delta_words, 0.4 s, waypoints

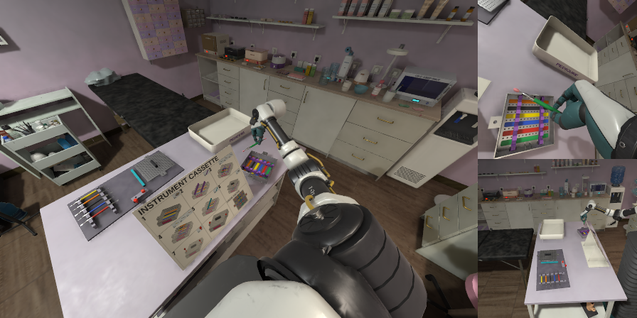R 99 536 655, 10 98 -16, -54 19 82, 0, tips 15 38 124, 16 57 125, 6 45 63, -10 43 56, -22 42 51. Base. Head -40 45. Camera 712, 0 71 70, 100 0 0

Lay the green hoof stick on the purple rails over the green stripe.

R left 2 up 1 near 1 tipaway 0t501507498i501493498m500499500r500500500l500500500 B500498494
